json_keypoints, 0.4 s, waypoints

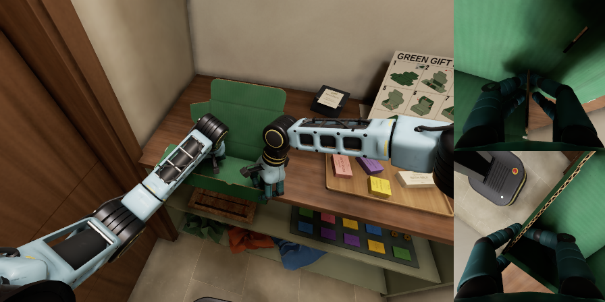R 453 -39 863, -14 5 -99, 82 56 -9, 0, tips 20 -18 130, 19 -3 120, -19 30 131, -19 -19 130. L 571 150 843, 34 14 -93, -37 93 1, 0, tips 17 5 130, 19 -7 129, -19 -14 131, -19 13 132. Base. Head 10 50. Camera 121 15 1428, 63 11 -77, 17 -99 0
{"right": {"points": [470.3, -45.4, 981.9, 445.2, -44.9, 864.1, 461.6, -33.6, 862.3], "thumb": [19.5, -18.1, 129.8], "index": [18.6, -2.8, 120.3], "middle": [-18.6, 29.6, 130.7], "ring": [-18.6, -19.5, 130.4]}, "left": {"points": [530.5, 132.8, 954.9, 567.7, 159.3, 843.5, 575.1, 140.8, 843.3], "thumb": [17.1, 5.3, 129.6], "index": [18.6, -7.3, 129.0], "middle": [-18.6, -14.0, 130.5], "ring": [-18.6, 12.7, 131.5]}, "base": [0.0, 0.0, 0.000], "head": [0.172, 0.876]}

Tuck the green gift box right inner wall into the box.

{"right": {"points": [480.8, -42.3, 977.6, 451.9, -41.2, 860.6, 469.4, -29.9, 858.3], "thumb": [19.7, -20.5, 129.9], "index": [18.6, -0.4, 120.8], "middle": [-18.6, 31.8, 130.7], "ring": [-18.6, -22.0, 130.4]}, "left": {"points": [531.1, 131.3, 939.3, 566.5, 158.7, 827.5, 573.9, 140.1, 827.0], "thumb": [18.1, -8.7, 123.2], "index": [18.6, 15.1, 116.5], "middle": [-18.6, -14.2, 130.6], "ring": [-18.6, 13.3, 131.5]}}
